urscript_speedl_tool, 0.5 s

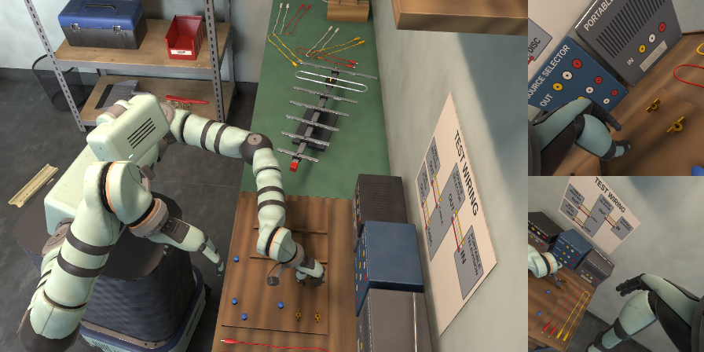R -127 681 397, 0 100 1, 95 0 -30, 81, tips 13 -10 103, 18 89 104, 3 90 105. L 115 1072 551, 0 100 0, -100 0 6, 10, tips 12 -23 104, 13 -55 105, 5 -37 63. Base. Camera 1134, 0 76 65, 100 1 0

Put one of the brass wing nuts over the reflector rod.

speedl(in_tool([0.001, 0.000, 0.000, 0.00, 0.00, 0.00]), a=5) # right
rq_move(0) # right
set_thumb([0.000, 0.000, 0.000]) # right
set_index([0.000, 0.000, 0.000]) # right
set_middle([0.000, 0.000, 0.000]) # right
speedl(in_tool([0.000, 0.000, 0.000, 0.00, 0.00, 0.00]), a=5) # left
rq_move(222) # left
set_thumb([0.000, 0.000, 0.000]) # left
set_index([0.000, 0.000, 0.000]) # left
set_middle([0.000, 0.000, 0.000]) # left
set_base([0.073, -0.102, 0.000])
